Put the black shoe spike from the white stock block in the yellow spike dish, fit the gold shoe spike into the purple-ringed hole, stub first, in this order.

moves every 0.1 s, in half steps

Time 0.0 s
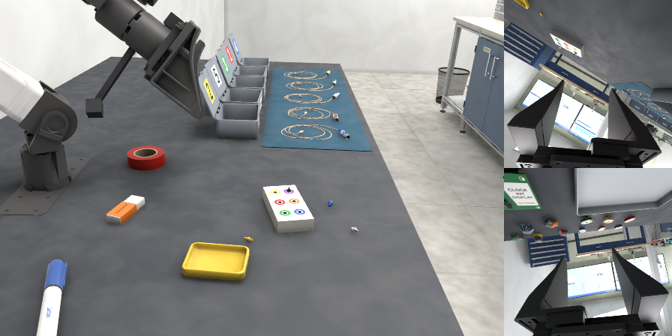C524 R482553260578561518476503597075 L482555421579558480500532595075

hold
L508500494502504501500
L522498484504510501487
L543498474511516506500
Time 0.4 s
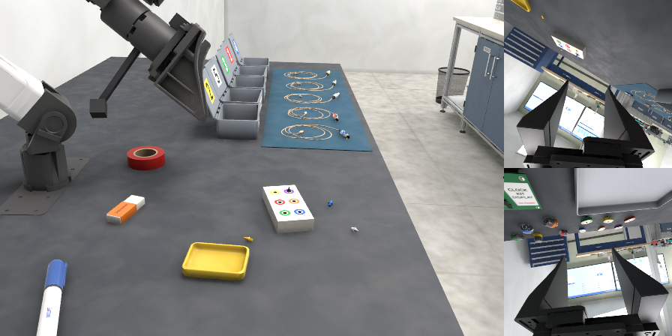C524 R482553260578561518476503597075 L485555418577559478504531595062

L561500464519520506484
L577508454528518505500
L586520447535512503485
L584532446534508501500
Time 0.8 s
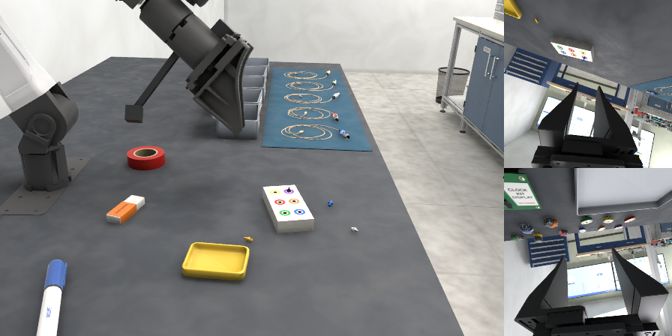C524 R482553260578561518476503597075 L500558410573566482514512598031

L574542451528504499487
L556546460520502498500
L541544472
L527538482504502499500
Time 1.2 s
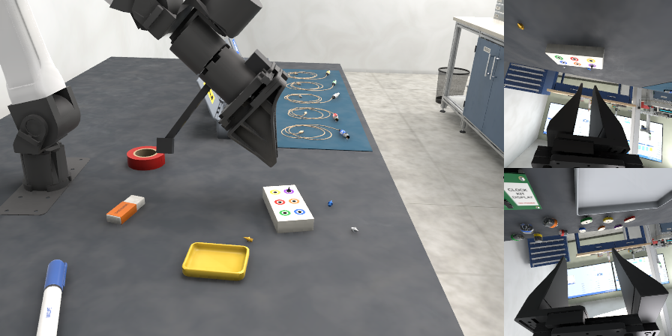C524 R482553260578561518476503597075 L510567403573567488515501599018

L517532489
L506524494
L501512496500500500500
hold
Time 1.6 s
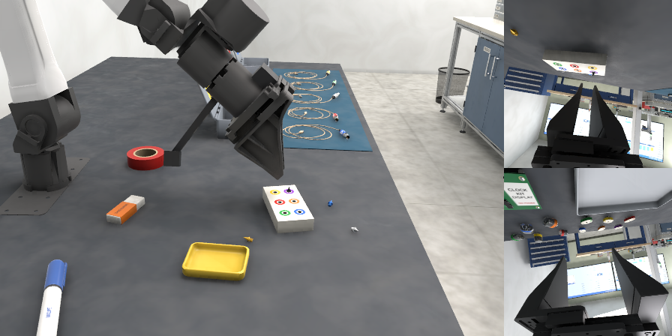C524 R482553260578561518476503597075 L512570402573567488516500599018

L500504500
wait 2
L500504500
L508506503502504501500
L517510506503506499500
L521514507503508499500
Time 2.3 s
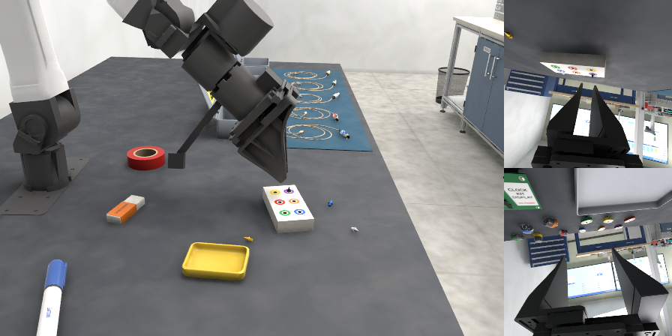C524 R482553260578561518476503597075 L514572402573567487519499598018

L521514507
L517512506
L512508502
L508504501
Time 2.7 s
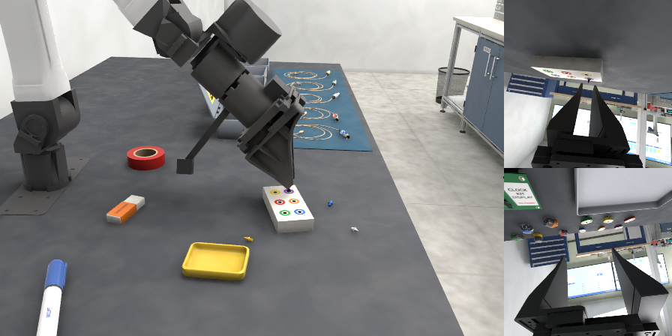C524 R482553260578561518476503597075 L516574403573567486520499598018

hold
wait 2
L501504498502502501500
L499510497501502503500
L500510500
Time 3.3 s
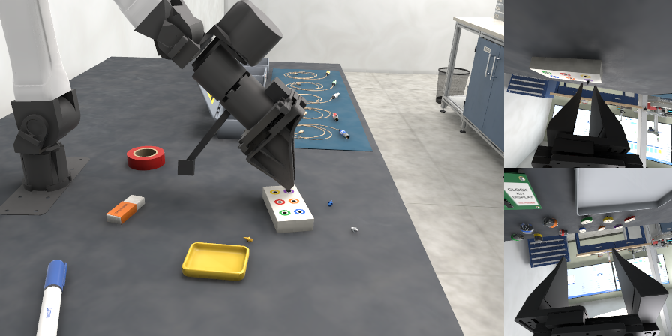C524 R482553260578561518476503597075 L516575403572568486521498598018

L500510500499500502500
hold
L498508499
hold
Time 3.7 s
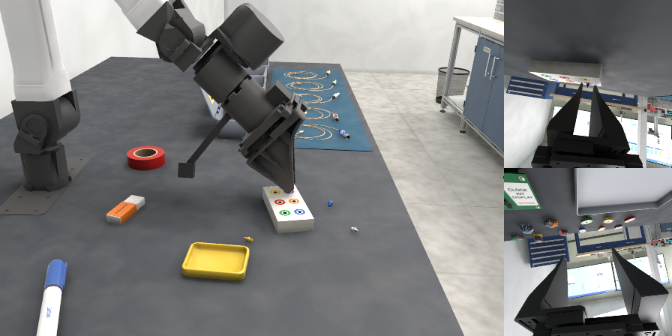C524 R482553260578561518476503597075 L516576403572568486520499598018

hold
hold
L497496497
L498486495
L499486496
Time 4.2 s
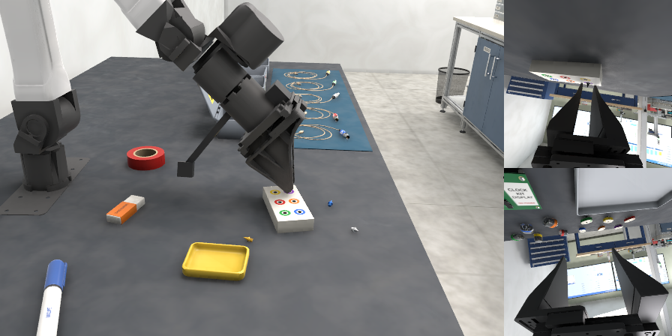C524 R482553260578561518476503597075 L516576403571569486520499598018

hold
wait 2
L503498499500500500500
L503504499501500503500
L503506499
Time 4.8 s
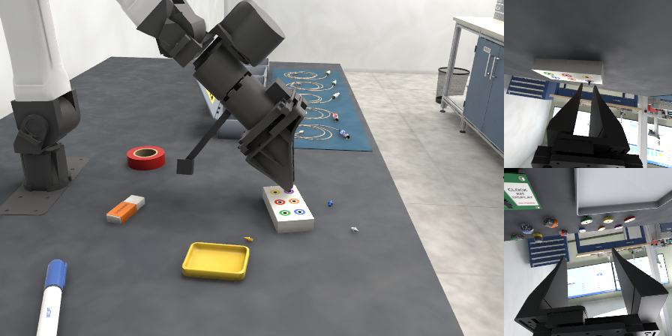C524 R482553260578561518476503597075 L516575402571569486521499598018

L500508500
hold
L498506499501500503500
hold
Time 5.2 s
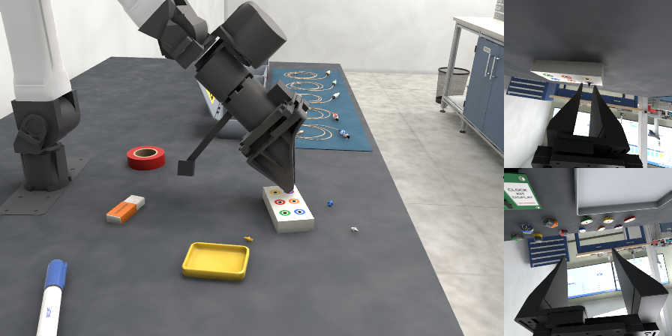C524 R482553260578561518476503597075 L516576402570570486521499598018

hold
hold
L500504500500500500492
hold
hold
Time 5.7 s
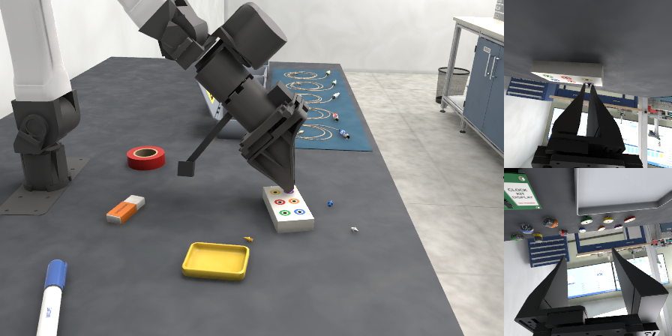C524 R482553260578561518476503597075 L516576402570570486521499598010

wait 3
L498504499501500503503
hold
L498504499499500502495
hold
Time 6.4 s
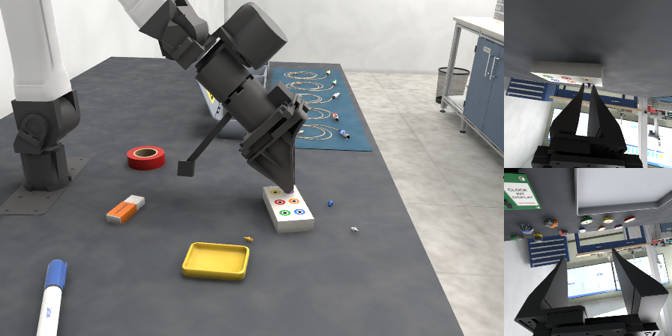C524 R482553260578561518476503597075 L516576403570570486520499598007

hold
L498504499499500502497
hold
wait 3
L498500499
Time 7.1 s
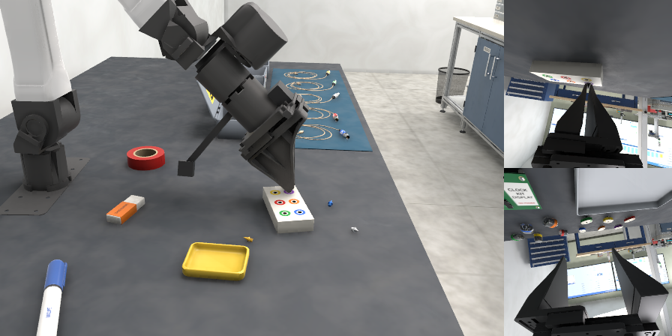C524 R482553260578561518476503597075 L516576403570570486520499598005

L499492497
L498480495500502500500
L499468497
L501468498
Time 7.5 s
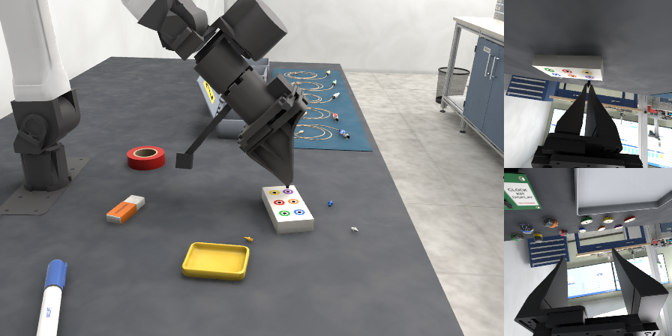C524 R482553260578561518476503597075 L516572402570570486521499598005

hold
hold
hold
L491490482500506500500
L479484463500512500500
